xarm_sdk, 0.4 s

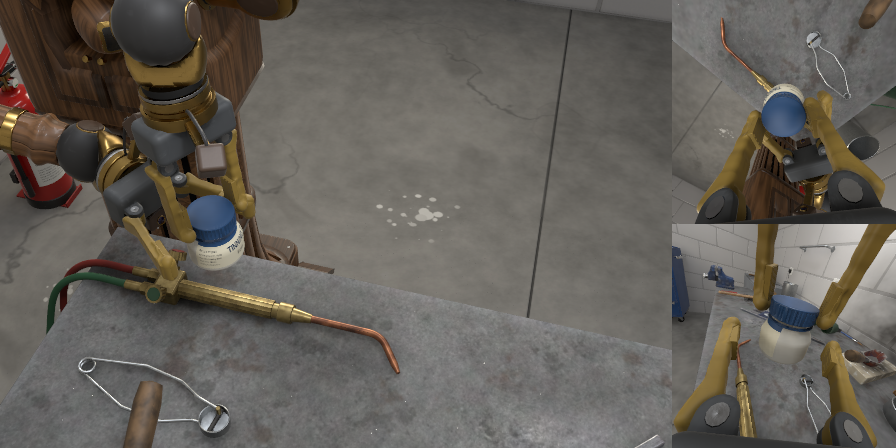R 442 307 166, 41 91 0, 91 -41 0, 100. L 448 318 212, 7 11 -99, 85 -53 0, 49. Camera 915 596 761, -65 -20 -74, -28 96 -1
right.set_servo_cartesian([442.2, 307.4, 165.9, 168.6, -89.8, 77.4])
right.set_gripper_position(850)
left.set_servo_cartesian([447.8, 318.0, 212.2, 179.9, -7.8, 58.1])
left.set_gripper_position(415)

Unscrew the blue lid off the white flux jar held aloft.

right.set_servo_cartesian([448.9, 322.5, 166.3, 182.4, -89.7, 63.6])
right.set_gripper_position(349)
left.set_servo_cartesian([447.7, 317.7, 212.6, 179.9, -7.8, 58.1])
left.set_gripper_position(332)
